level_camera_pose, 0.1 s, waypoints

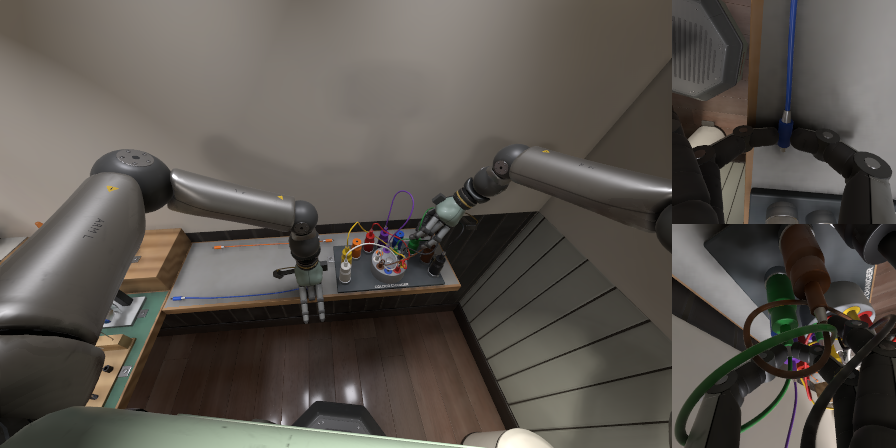R 268 539 493, -52 85 7, -25 -8 -96, 0, tips 0 -5 142, 23 49 150, 0 13 146, -23 43 148. L -77 664 357, 0 100 1, -16 -1 99, 9, tips 0 15 129, 23 -100 131, 0 -12 130, -23 -103 129. Base. Camera 1514, 0 72 69, 100 0 0
R567635373448585507475492404000t500500500i500500500m500500500r500500500 L481666339500600501484499599009t500500500i500500500m500500500r500500500 B500500500

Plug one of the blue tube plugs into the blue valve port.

R567636373449585508474493404000t500515492i500499499m500477490r500496499 L481666340499600501484499599000t500495496m500510494r500504504 B500501500
